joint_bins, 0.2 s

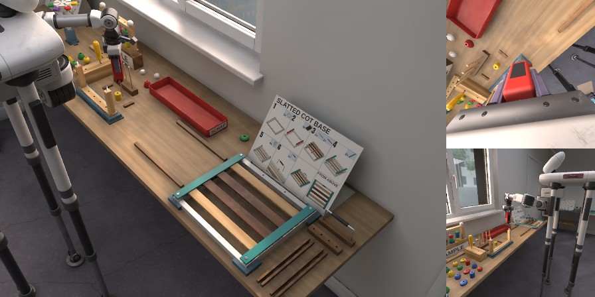R joints -92 101 80 128 77 92 -1, 573 172 289, 1 4 -100, -58 -81 -4, 42. Torso joints 658. Base. Camera -174 -1323 1310, 49 54 -68, 74 -67 0

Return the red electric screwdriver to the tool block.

116 125 132 107 133 129 145 74 128 128 128 128
